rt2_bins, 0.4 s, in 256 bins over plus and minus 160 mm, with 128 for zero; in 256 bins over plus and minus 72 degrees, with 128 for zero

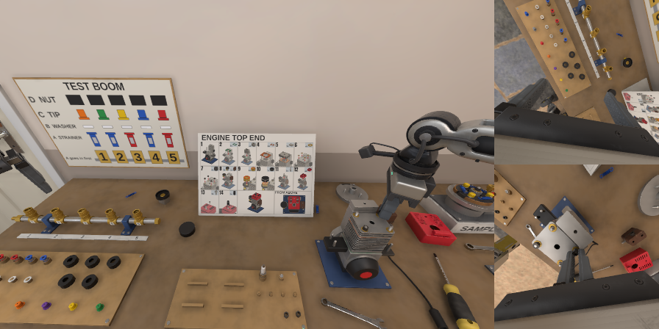R 385 -390 199, 0 0 -100, 76 -65 0, 9. L 410 361 312, 27 11 -96, 66 -75 10, 110. Base. Camera 128 -14 543, 82 -13 -55, -16 -99 0

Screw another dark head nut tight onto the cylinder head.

0 127 131 128 128 128 69 254 128 128 128 128 128 128 0 128 128 128
